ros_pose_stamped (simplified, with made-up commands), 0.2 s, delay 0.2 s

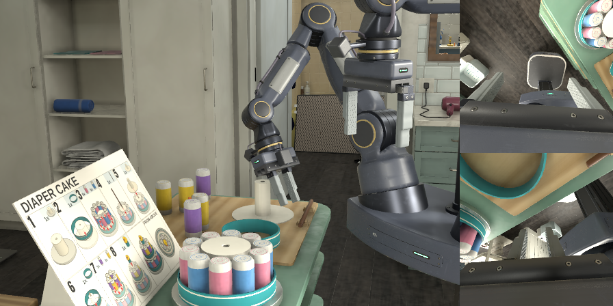R 291 -256 130, -8 48 -87, -98 -19 -1, 30. L 416 161 376, 0 0 -100, 0 -100 0, 110. Base. Camera 1102 884 576, -48 -85 -23, -87 50 -2
right_pose: {position: {x: 0.2905, y: -0.2565, z: 0.1297}, orientation: {x: -0.747, y: 0.615, z: 0.191, w: 0.163}}
right_gripper: {position: 0.0305}
left_pose: {position: {x: 0.4156, y: 0.1611, z: 0.3755}, orientation: {x: 1.000, y: 0.000, z: -0.001, w: 0.000}}
left_gripper: {position: 0.1100}
base: {forward: 0.0000, left: 0.0000, turn_left: 0.000}

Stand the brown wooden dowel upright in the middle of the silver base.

right_pose: {position: {x: 0.2492, y: -0.2969, z: 0.1221}, orientation: {x: -0.644, y: 0.696, z: 0.213, w: 0.234}}
left_pose: {position: {x: 0.4154, y: 0.1614, z: 0.3755}, orientation: {x: 1.000, y: 0.000, z: -0.001, w: 0.000}}
